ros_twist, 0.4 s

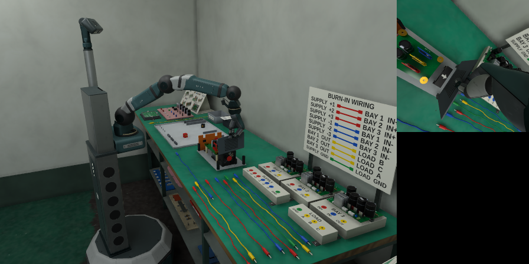R 469 -468 985, -53 11 -84, 80 -27 -54, 0, tips 36 62 111, 19 45 119, 5 35 74. Base. Camera -385 -1646 1527, 46 82 -33, 87 -50 -3

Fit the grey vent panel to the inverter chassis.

twist: {linear: {x: -0.011, y: -0.013, z: -0.047}, angular: {x: 0.00, y: 0.01, z: 0.06}}
gripper: {position: 0.000}
thumb: {thumb_x: 0.000, thumb_y: 0.000, thumb_z: 0.000}
index: {index_x: 0.000, index_y: 0.000, index_z: 0.000}
middle: {middle_x: 0.000, middle_y: 0.000, middle_z: 0.000}
cmd_vel: {linear: {x: 0.000, y: 0.000}, angular: {z: 0.000}}
